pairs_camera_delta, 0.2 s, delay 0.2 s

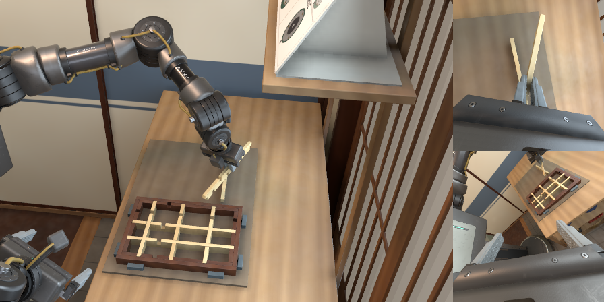R -296 182 858, 8 -5 100, 83 56 -4, 110. L 9 43 1423, 21 47 86, 88 30 -38, 9. Base. Camera 1804, 3 -78 -63

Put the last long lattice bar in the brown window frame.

R: position x=+0 y=+0 z=+0 rotation rx=+0.0 ry=+0.0 rz=+0.1 | L: position x=-59 y=+54 z=-69 rotation rx=-4.2 ry=+30.7 rz=+22.7 grip=-9 | base forward=+0 left=+0 turn_left=+0.0
